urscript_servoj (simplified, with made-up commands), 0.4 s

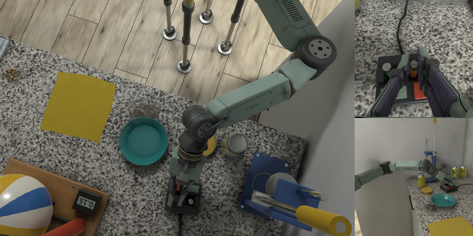R joints -3 98 83 92 125 62 -57, 763 -507 68, 60 -54 -59, -67 -74 0, 12. Torso joints 592. Camera 695 -464 896, -16 7 -98, 43 90 -1
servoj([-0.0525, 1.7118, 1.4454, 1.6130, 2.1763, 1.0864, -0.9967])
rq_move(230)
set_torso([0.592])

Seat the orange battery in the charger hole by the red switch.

rq_move(206)
